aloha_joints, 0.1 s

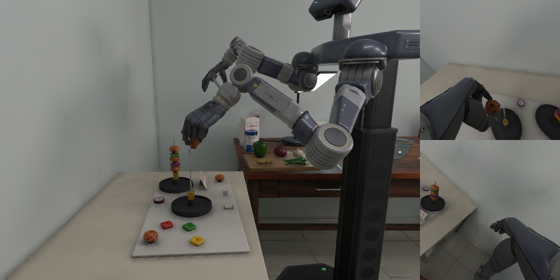R joints -18 108 68 100 -75 -103 -79, 451 -378 383, 0 0 -100, 100 0 0, 96, tips 15 -12 123, 21 106 124, 4 106 125, -13 107 122, -28 104 102. L joints 40 61 -57 97 32 -88 72, 598 188 252, 21 -36 -91, -85 -52 1, 18, tips 15 -22 124, 15 -67 125, 6 -45 63, -10 -42 57, -22 -42 51. Torso joints 602. Base. Camera 633 1039 441, -10 -97 -22, -99 11 -2
[0.691, 1.060, -0.988, 1.696, 0.567, -1.530, 1.259, 0.19, 0.015, -0.022, 0.124, 0.015, -0.067, 0.125, 0.006, -0.045, 0.063, -0.010, -0.042, 0.057, -0.022, -0.042, 0.051, -0.312, 1.889, 1.186, 1.742, -1.302, -1.800, -1.373, 1.00, 0.015, -0.012, 0.123, 0.021, 0.106, 0.124, 0.004, 0.106, 0.125, -0.013, 0.107, 0.122, -0.028, 0.104, 0.102, 0.602, 0.000, 0.000, 0.000]

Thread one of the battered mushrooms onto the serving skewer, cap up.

[0.622, 1.089, -0.974, 1.658, 0.564, -1.531, 1.276, 0.04, 0.016, -0.034, 0.122, 0.016, -0.057, 0.123, 0.006, -0.045, 0.063, -0.010, -0.042, 0.056, -0.021, -0.041, 0.051, -0.313, 1.890, 1.184, 1.743, -1.303, -1.802, -1.373, 1.00, 0.015, -0.012, 0.123, 0.021, 0.106, 0.124, 0.004, 0.106, 0.125, -0.013, 0.107, 0.122, -0.028, 0.104, 0.102, 0.602, 0.000, 0.000, 0.000]
